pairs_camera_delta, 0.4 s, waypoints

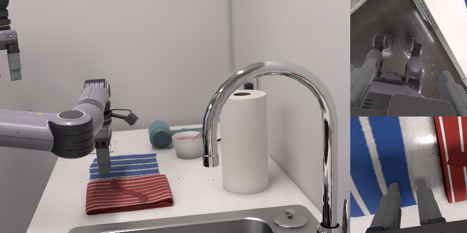R -189 135 1359, 7 96 26, 6 26 -96, 26. L -473 -116 1414, 7 97 23, 77 10 -63, 94. Camera 465, -7 -97 -23

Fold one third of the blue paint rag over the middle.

R: position x=+2 y=+20 z=+5 rotation rx=+0.1 ry=-0.2 rz=-0.1 | L: position x=+0 y=+0 z=+0
